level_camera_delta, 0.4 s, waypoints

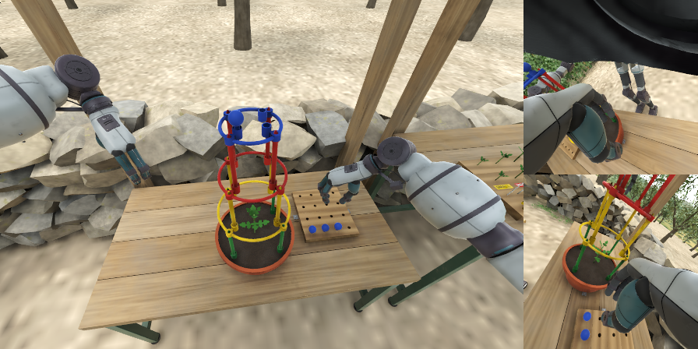R 264 608 470, -1 100 -1, -97 -1 24, 33, tips 21 31 153, 34 84 155, 9 85 154. L -368 426 429, 1 100 -2, -77 2 64, 56, tips 22 -19 153, 33 -96 154, 9 -96 154. Head 3 46. Camera 909, 0 72 70, 100 0 0

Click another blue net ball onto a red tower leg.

R551642521501500500501t500499500i500500500m500500500 L500500500500500500499t500500500i500500500m500500500
